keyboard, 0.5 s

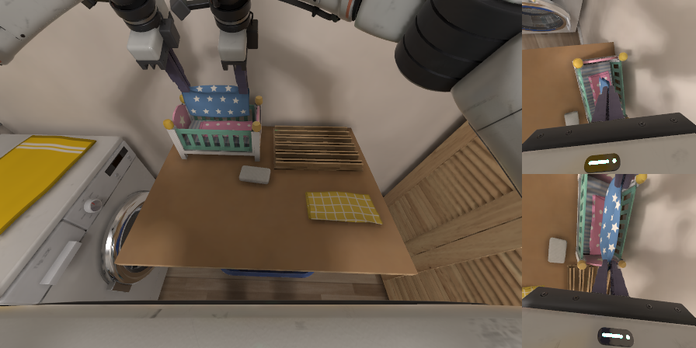R -48 229 482, 1 91 40, 3 -40 91, 8. L -211 228 487, 1 91 41, 2 -41 91, 3. Base. Head 0 52. Camera 466, 0 79 62, 100 0 0

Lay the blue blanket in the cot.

R> d3 f17 w45 i4 x2 L> d3 f17 w45 i4 z3
